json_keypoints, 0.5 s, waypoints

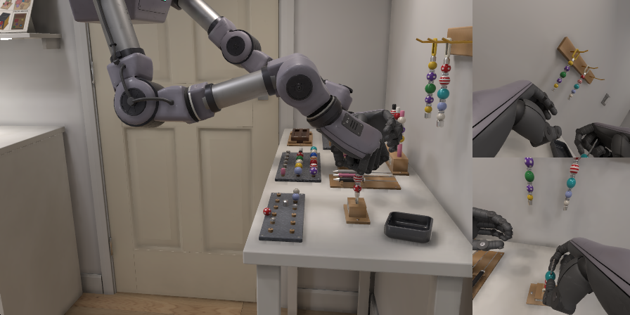R 571 -293 95, 5 44 -90, 97 -25 -7, 5, tips 15 32 108, 22 61 109, 5 43 69, -11 41 61, -27 38 56. L 619 -186 142, 0 -98 -19, -95 6 -29, 21, tips 15 -29 125, 22 -65 126, 5 -65 125, -12 -65 122, -32 -65 109. Base. Camera 481 -1140 338, -17 95 -25, 99 17 -2
{"right": {"points": [565.1, -346.0, 202.4, 559.1, -290.4, 95.5, 583.3, -296.5, 93.9], "thumb": [15.3, 32.2, 108.0], "index": [22.1, 61.0, 109.4], "middle": [5.0, 43.4, 69.5], "ring": [-11.5, 41.0, 61.4], "little": [-27.2, 37.9, 55.7]}, "left": {"points": [619.8, -68.4, 165.0, 600.0, -184.9, 135.8, 638.9, -187.3, 147.8], "thumb": [15.3, -29.0, 124.7], "index": [22.0, -64.8, 125.5], "middle": [5.0, -64.7, 125.4], "ring": [-12.4, -65.1, 121.8], "little": [-31.9, -65.2, 109.3]}, "base": [0.0, 0.0, 0.000]}

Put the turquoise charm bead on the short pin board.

{"right": {"points": [564.7, -345.7, 231.5, 560.4, -290.4, 124.5, 581.4, -295.8, 123.1], "thumb": [16.2, 34.0, 107.9], "index": [22.2, 58.5, 108.8], "middle": [5.0, 43.4, 69.1], "ring": [-11.4, 41.2, 61.4], "little": [-27.1, 38.6, 54.8]}, "left": {"points": [619.7, -68.4, 165.0, 600.1, -184.9, 135.9, 638.7, -187.3, 147.7], "thumb": [15.3, -29.9, 124.2], "index": [22.0, -64.7, 125.1], "middle": [5.0, -64.8, 125.4], "ring": [-12.6, -65.1, 121.8], "little": [-31.8, -65.5, 109.3]}, "base": [0.0, -0.1, 0.000]}
